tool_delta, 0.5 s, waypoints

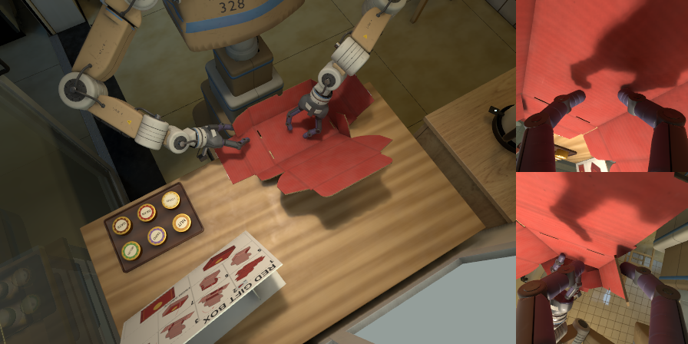R -65 971 486, 74 57 34, -57 27 78, 41, tips 0 -29 146, 0 29 147. L 124 984 506, -32 91 -25, 88 19 -43, 39, tips 0 27 146, 0 -28 147. Base. Camera 1808, -1 94 35, 100 1 0

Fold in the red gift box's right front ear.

R462449546481501515497t500500500i500498500 L503500505502501499506t500507502i500499500 B500500500
